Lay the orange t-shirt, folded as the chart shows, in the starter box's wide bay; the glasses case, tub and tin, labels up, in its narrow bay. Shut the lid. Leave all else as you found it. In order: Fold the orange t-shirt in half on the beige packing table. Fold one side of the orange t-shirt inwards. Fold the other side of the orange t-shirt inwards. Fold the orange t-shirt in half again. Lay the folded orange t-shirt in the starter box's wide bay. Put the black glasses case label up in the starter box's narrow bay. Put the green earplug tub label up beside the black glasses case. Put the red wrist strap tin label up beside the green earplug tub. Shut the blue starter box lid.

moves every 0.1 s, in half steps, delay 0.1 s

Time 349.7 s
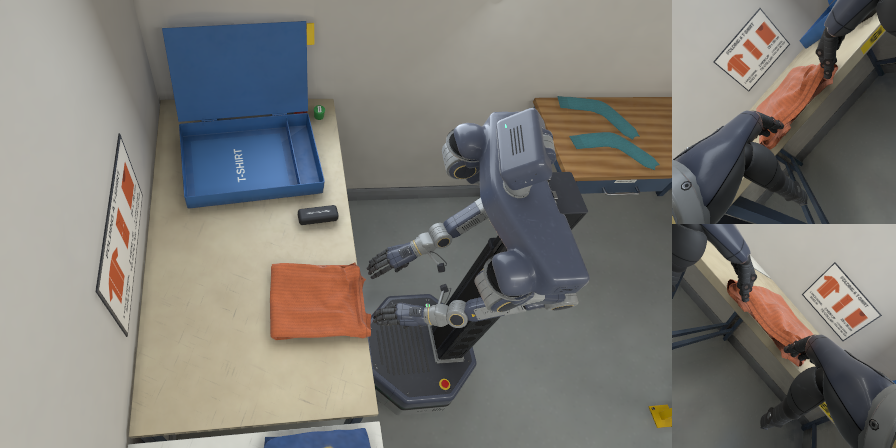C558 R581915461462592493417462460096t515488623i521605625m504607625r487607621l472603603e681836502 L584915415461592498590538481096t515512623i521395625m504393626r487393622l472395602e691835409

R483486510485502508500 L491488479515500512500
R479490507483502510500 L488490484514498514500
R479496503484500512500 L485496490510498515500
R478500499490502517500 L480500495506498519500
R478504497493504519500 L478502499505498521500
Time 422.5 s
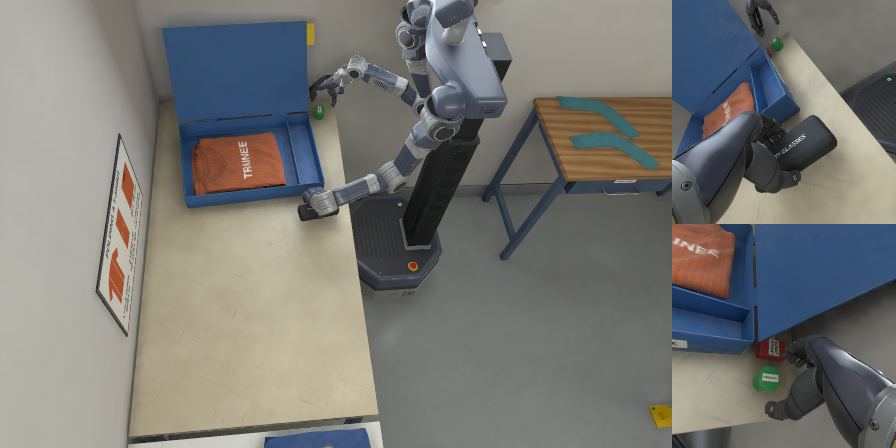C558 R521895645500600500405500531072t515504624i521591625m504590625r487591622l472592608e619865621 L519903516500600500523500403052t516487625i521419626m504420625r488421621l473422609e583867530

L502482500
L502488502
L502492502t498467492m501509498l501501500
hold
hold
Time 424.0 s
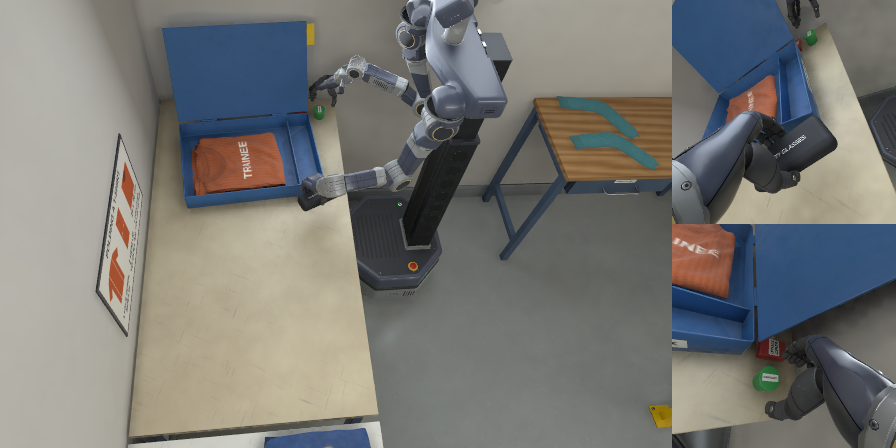C558 R521895645500600500405500531072t515504624i521591625m504590625r487591622l472592608e619865621 L518889522500600500551500414052t515487625i521419626m504420625r488420621l473421609e586868533

L497488526500472502500
L494490528500472502500
L494492529500472500500
L494492531500472500500t500467492i499518497r500505500l500501500
L494492531500472500500
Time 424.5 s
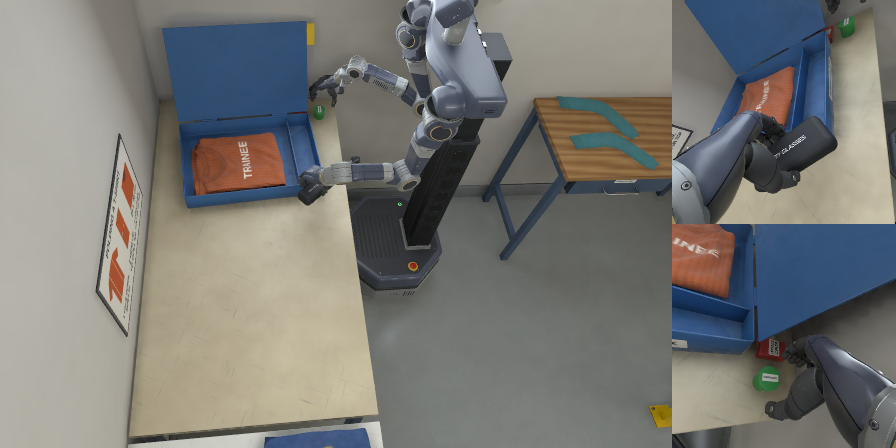C558 R521895645500600500405500531072t515504624i521591625m504590625r487591622l472592608e619865621 L516887530500600500572500431052t515487625i521419626m504420625r488420621l473421609e594869535

L494494531500472500500
L494496531500472502500
L494496533500472502500
L494496533500472500500
L494498533500472502500
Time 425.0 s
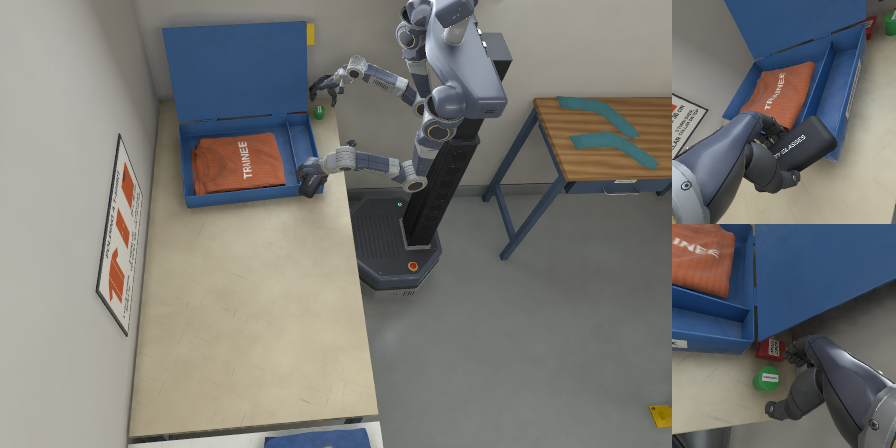C558 R521895645500600500405500531072t515504624i521591625m504590625r487591622l472592608e619865621 L513886538500600500588500453052t515487625i520419626m504420625r487420622l473421609e601870535

L493498537500474502500
L491498541502472502500
L490500545501472504500
L490502549499472504500
L489502551499472504500
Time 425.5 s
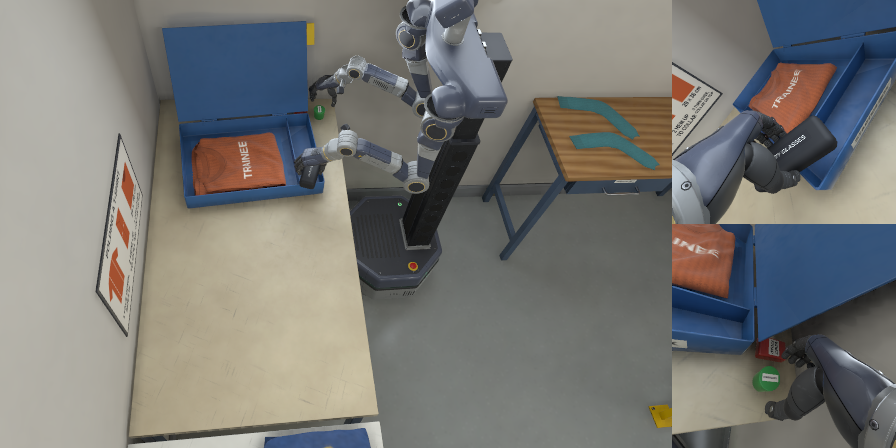C558 R521895645500600500405500531072t515504624i521591625m504590625r487591622l472592608e619865621 L510886549498600500597502477052t515487625i520419626m504420625r487420622l473421609e605870534

L490502549501472504500
L490502545501472504500
L493502539501472504500
L494504533501472504500
L497506522499476504500
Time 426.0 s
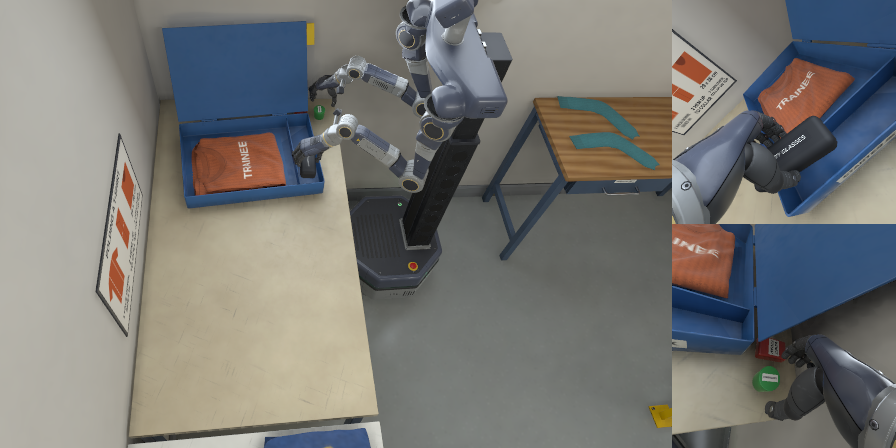C558 R521895645500600500405500531072t515504624i521591625m504590625r487591622l472592608e619865621 L507887561494600500600506504052t515487625i520419626m504420625r487420622l473421609e602870535

L500508512499480504500
L501512506501488506500
L504516501499496508500
L504512499
hold
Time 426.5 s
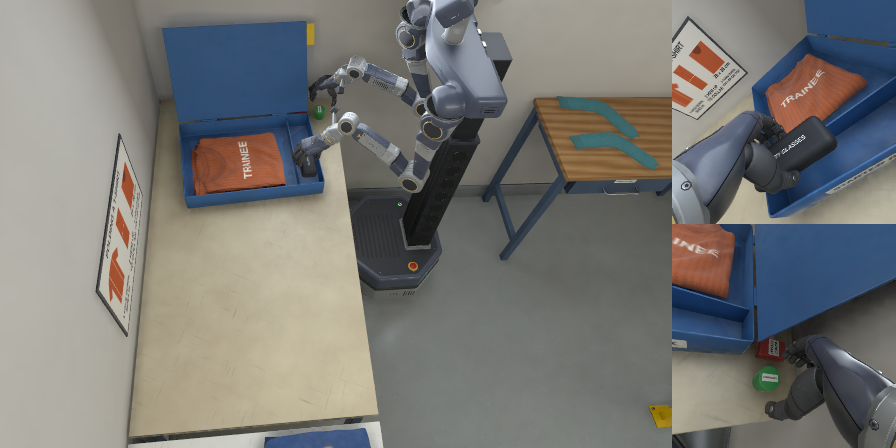C558 R521895645500600500405500531072t515504624i521591625m504590625r487591622l472592608e619865621 L507891564490599498598511516052t515487625i520419626m504420625r487420622l473421609e603870535

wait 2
Lt501467492i500518497r500506499l500501500
hold
L502500500
L502504498
L503510496500500502500
L503512496
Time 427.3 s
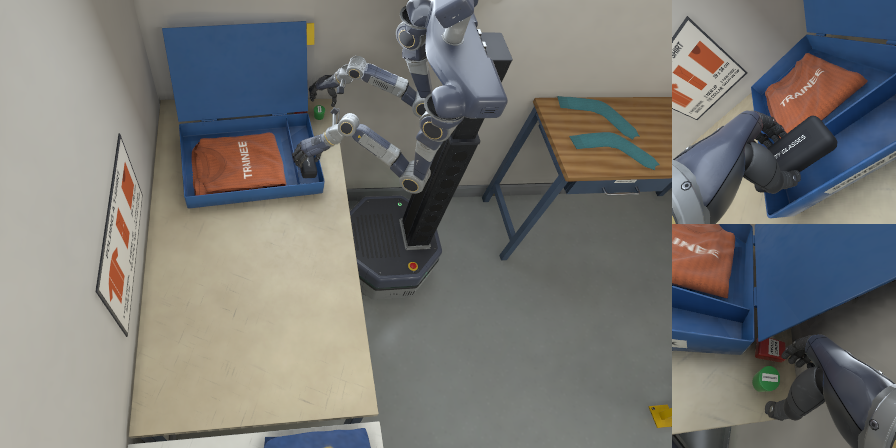C558 R521895645500600500405500531072t515504624i521591625m504590625r487591622l472592608e619865621 L507892564489599498598511516052t515487625i521419626m504420625r487421622l473421609e604870534

L503514496500498502500
L503516496
L504518499500500502500
L502516498
L502516498500500502500
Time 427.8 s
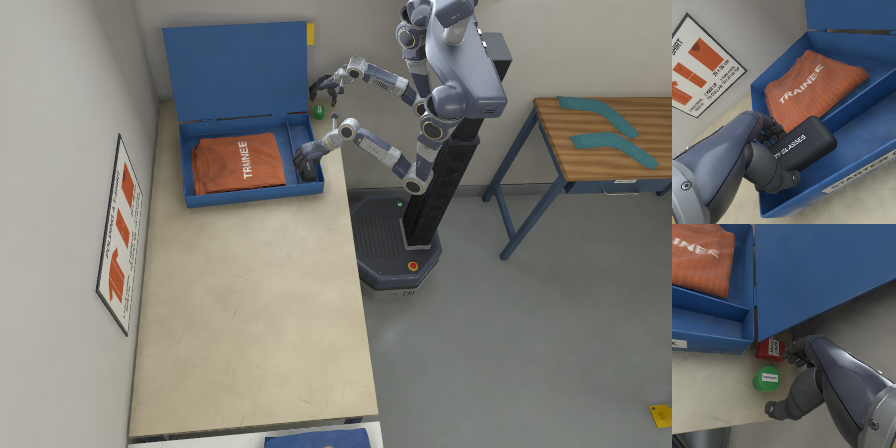C558 R521895645500600500405500531072t515504624i521591625m504590625r487591622l472592608e619865621 L507896563488599498598512516052t515487625i521419626m504420625r487421622l473421609e606870533

L502516498500500502500
L502516500
L502514500
L502510500500500502500
L502506500
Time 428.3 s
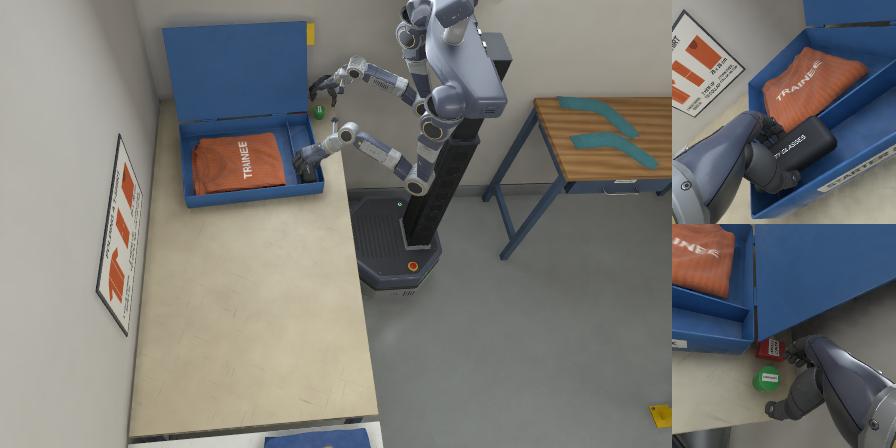C558 R521895645500600500405500531072t515504624i521591625m504590625r487591622l472592608e619865621 L507901563487599498598513516052t515487625i521419626m504420625r487421622l473421609e607870532

L502502500
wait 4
Lt500474495i500514498m500506499r501505499
Lt499479496i500511498m500505499r501504499
Lt499489499i500506500m500503500r500502500
Lt500499500i500500501m500501500r499500500l500499500
Lt500501500i500498500m500498500r500498500l500498500
Lt500502500i500497500m500497500r500497500l500496500
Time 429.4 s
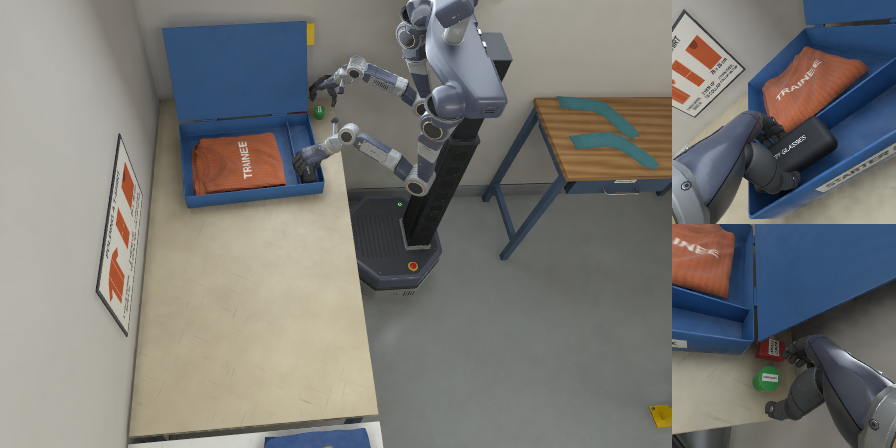C558 R521895645500600500405500531072t515504624i521591625m504590625r487591622l472592608e619865621 L507901563486599498598514516055t515488625i521419626m504419626r487420622l473421609e608870532

Lm500497500r500497500
Lt500503500i500497500m500497500r500497500l500497500
L500498500t500505500i500497500m500497500r500496500l500496500
Lt500503500i500498500
L500498498t500501500
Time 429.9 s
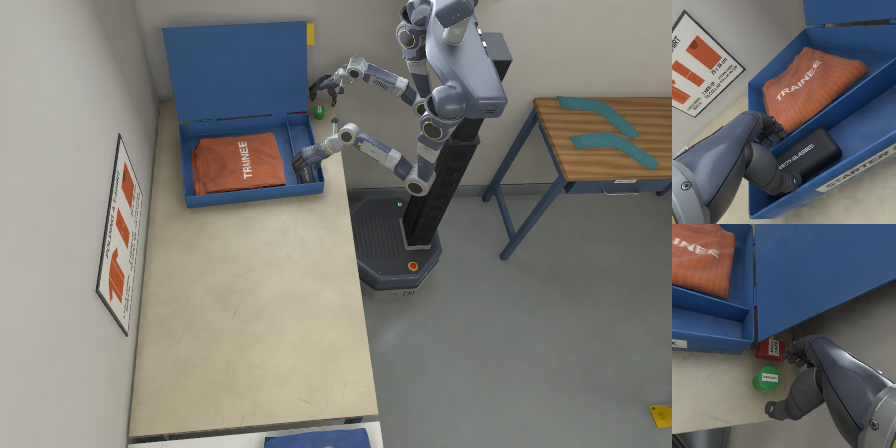C558 R521895645500600500405500531072t515504624i521591625m504590625r487591622l472592608e619865621 L507901563486599498598514516063t515492625i521414626m504415626r487416622l473415609e608870532

Ll500499500
Lt500499500
L502498500l500499500
Ll500499500
Ll500499500
hold
L502496500
L502492500
L502486500
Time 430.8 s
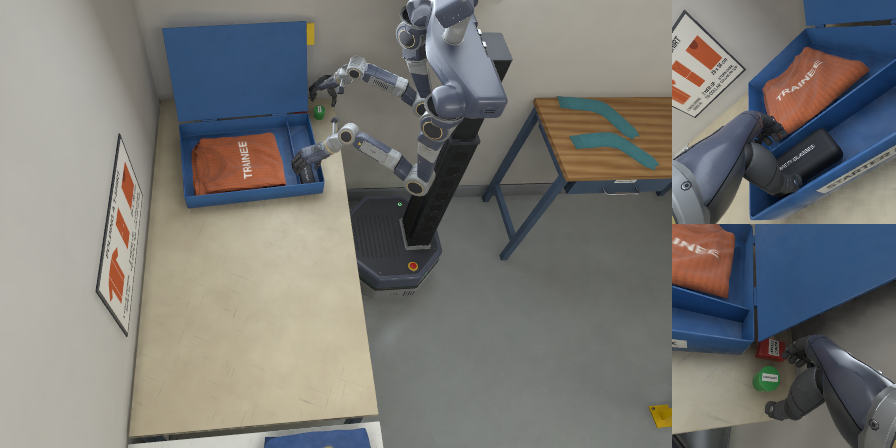C558 R521895645500600500405500531072t515504624i521591625m504590625r487591622l472592608e619865621 L506901563486599498598514516064t515493625i521414626m504414625r487414622l472412609e608870532

L502480498500500498500
L502474498
L500470498500500498500
L500472498501500496500
L502474498
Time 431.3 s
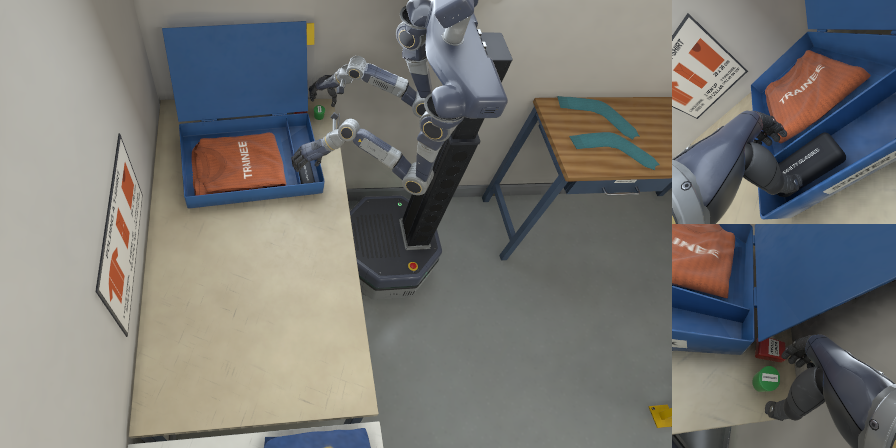C558 R521895645500600500405500531072t515504624i521591625m504590625r487591622l472592608e619865621 L506895563488599498598513516064t515493625i521414626m504414625r487414622l472412609e606870533

L502478498500500498500
L502482498
L502488498
hold
hold
